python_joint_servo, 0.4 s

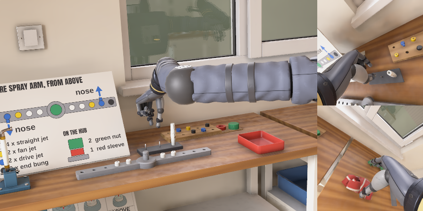R joints 87 40 -62 108 -118 98 -122, 560 -154 1052, 0 0 -100, 100 0 0, 96, tips 15 -12 123, 21 106 124, 4 106 125, -13 107 122, -28 104 102. L joints 84 69 -85 76 65 -60 42, 613 544 895, -1 -1 -100, -88 -47 1, 12, tips 15 -28 125, 15 -66 126, 6 -43 74, -10 -40 66, -21 -39 59. Torso joints 615. Base. Camera -806 761 1314, 96 -16 -24, -18 -98 -6
right.servo_j([1.527, 0.697, -1.089, 1.881, -2.061, 1.716, -2.122])
right.gripper.move(0.096)
right.move_thumb(0.015, -0.012, 0.123)
right.move_index(0.021, 0.106, 0.124)
right.move_middle(0.004, 0.106, 0.125)
right.move_ring(-0.013, 0.107, 0.122)
right.move_little(-0.028, 0.104, 0.102)
left.servo_j([1.463, 1.209, -1.489, 1.334, 1.131, -1.039, 0.728])
left.gripper.move(0.012)
left.move_thumb(0.015, -0.028, 0.125)
left.move_index(0.015, -0.066, 0.126)
left.move_middle(0.006, -0.043, 0.074)
left.move_ring(-0.010, -0.040, 0.066)
left.move_little(-0.021, -0.039, 0.059)
torso.move(0.615)
base.move(0.000, 0.000, 0.000)

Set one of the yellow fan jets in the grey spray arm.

right.servo_j([1.527, 0.697, -1.089, 1.883, -2.061, 1.717, -2.120])
left.servo_j([1.448, 0.985, -1.467, 1.154, 1.097, -1.028, 0.722])
left.move_thumb(0.015, -0.028, 0.124)
left.move_index(0.015, -0.065, 0.125)
left.move_middle(0.006, -0.044, 0.074)
